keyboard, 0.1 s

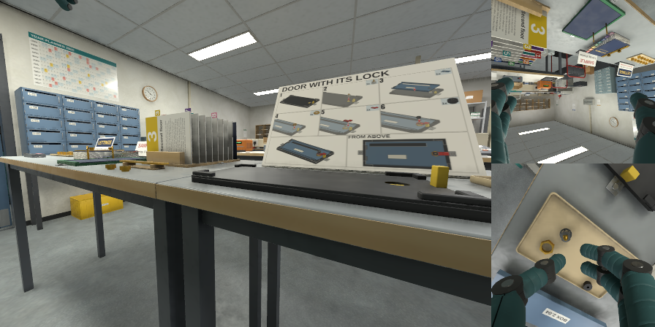R 330 -44 126, 0 100 5, -20 -5 98, 16, tips 0 -17 146, 12 16 147, -12 16 147. L -403 -278 338, -9 50 86, -100 -8 -6, 126, tips 0 75 145, 12 -74 147, -12 -74 147. Base. Camera 57, 0 9 100, 100 0 0

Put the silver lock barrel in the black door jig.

R> d5 f2 s2 k1 q2
